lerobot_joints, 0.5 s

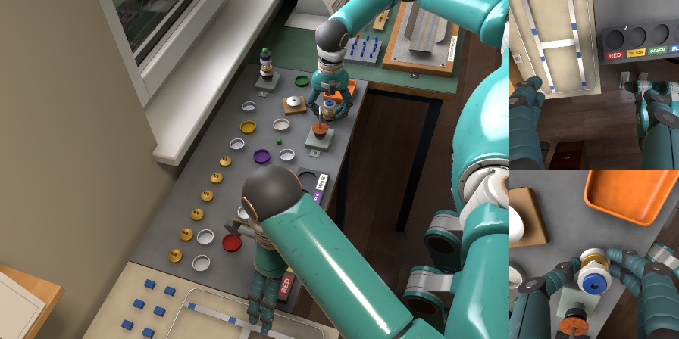R joints 114 54 -72 108 91 -90 -131, 485 -76 22, 0 0 -100, -86 -50 0, 30, tips 0 -24 146, 12 24 146, -12 23 146. L joints -51 93 103 115 111 -104 115, 331 460 175, 0 0 -100, 0 -100 0, 126, tips 0 75 145, 12 -74 147, -12 -74 147. Torso joints 306. Base. Camera 154 717 834, 39 -51 -77, -86 -50 -11
{"right_j1.pos": 114.1, "right_j2.pos": 54.2, "right_j3.pos": -72.0, "right_j4.pos": 107.8, "right_j5.pos": 91.3, "right_j6.pos": -90.3, "right_j7.pos": -131.0, "right_grip.pos": 24, "right_thumb_x.pos": 0.0, "right_thumb_y.pos": -23.9, "right_thumb_z.pos": 145.6, "right_index_x.pos": 11.5, "right_index_y.pos": 23.7, "right_index_z.pos": 146.5, "right_middle_x.pos": -11.5, "right_middle_y.pos": 22.9, "right_middle_z.pos": 146.3, "left_j1.pos": -50.8, "left_j2.pos": 92.5, "left_j3.pos": 102.9, "left_j4.pos": 115.2, "left_j5.pos": 111.3, "left_j6.pos": -103.8, "left_j7.pos": 114.7, "left_grip.pos": 100, "left_thumb_x.pos": 0.0, "left_thumb_y.pos": 75.1, "left_thumb_z.pos": 145.4, "left_index_x.pos": 11.5, "left_index_y.pos": -74.1, "left_index_z.pos": 146.5, "left_middle_x.pos": -11.5, "left_middle_y.pos": -74.1, "left_middle_z.pos": 146.5, "t1.pos": 306.4, "forward.pos": 0.0, "left.pos": 0.0, "turn_left.pos": 0.0}

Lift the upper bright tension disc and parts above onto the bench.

{"right_j1.pos": 114.0, "right_j2.pos": 54.2, "right_j3.pos": -71.9, "right_j4.pos": 107.8, "right_j5.pos": 91.3, "right_j6.pos": -90.3, "right_j7.pos": -131.0, "right_grip.pos": 31, "right_thumb_x.pos": 0.0, "right_thumb_y.pos": -28.8, "right_thumb_z.pos": 145.8, "right_index_x.pos": 11.5, "right_index_y.pos": 28.3, "right_index_z.pos": 146.8, "right_middle_x.pos": -11.5, "right_middle_y.pos": 28.4, "right_middle_z.pos": 146.4, "left_j1.pos": -50.7, "left_j2.pos": 92.5, "left_j3.pos": 102.9, "left_j4.pos": 115.2, "left_j5.pos": 111.3, "left_j6.pos": -103.9, "left_j7.pos": 114.7, "left_grip.pos": 100, "left_thumb_x.pos": 0.0, "left_thumb_y.pos": 75.1, "left_thumb_z.pos": 145.4, "left_index_x.pos": 11.5, "left_index_y.pos": -74.1, "left_index_z.pos": 146.5, "left_middle_x.pos": -11.5, "left_middle_y.pos": -74.1, "left_middle_z.pos": 146.5, "t1.pos": 306.4, "forward.pos": 0.0, "left.pos": -0.1, "turn_left.pos": 0.0}
